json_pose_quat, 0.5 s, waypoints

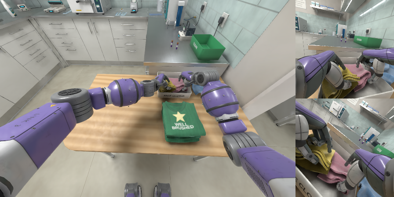R 648 -229 847, 20 4 -98, 96 20 21, 39, tips 15 10 125, 15 84 125, 7 43 74, -10 40 66. L 630 -139 865, 19 -69 -70, -98 -4 -22, 25, tips 15 -19 125, 15 -75 125, 6 -44 74, -10 -40 66. Base. Head 0 52. Camera 161 0 1310, 62 0 -78, 0 -100 0
{"right": {"position": [0.648, -0.229, 0.847], "rotation": [0.065, 0.629, 0.770, 0.081], "gripper": 0.039, "thumb": [0.015, 0.010, 0.125], "index": [0.015, 0.084, 0.125], "middle": [0.007, 0.043, 0.074], "ring": [-0.010, 0.040, 0.066]}, "left": {"position": [0.630, -0.139, 0.865], "rotation": [0.186, 0.638, -0.666, 0.340], "gripper": 0.025, "thumb": [0.015, -0.019, 0.125], "index": [0.015, -0.075, 0.125], "middle": [0.006, -0.044, 0.074], "ring": [-0.010, -0.040, 0.066]}, "base": [0.000, 0.000, 0.000], "head": [-0.002, 0.902]}

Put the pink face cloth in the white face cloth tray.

{"right": {"position": [0.645, -0.223, 0.880], "thumb": [0.015, 0.009, 0.124]}, "left": {"position": [0.612, -0.136, 0.878], "rotation": [0.186, 0.637, -0.666, 0.340], "ring": [-0.010, -0.039, 0.065]}}
